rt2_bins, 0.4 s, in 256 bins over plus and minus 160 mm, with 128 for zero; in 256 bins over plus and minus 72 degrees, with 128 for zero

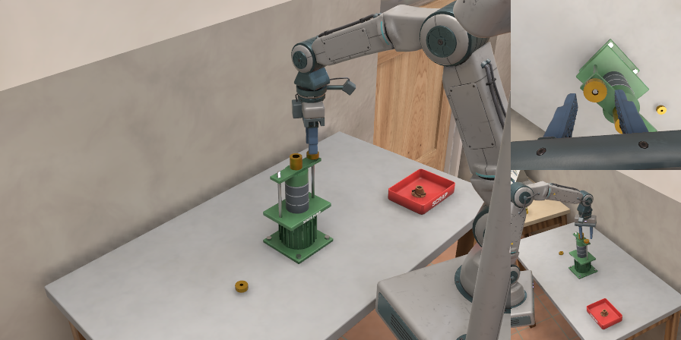R 487 223 1047, 0 0 -100, -95 30 0, 44. Camera -646 733 1719, 82 -26 -51, -34 -94 -6

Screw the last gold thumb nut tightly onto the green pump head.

0 108 164 148 128 128 207 153
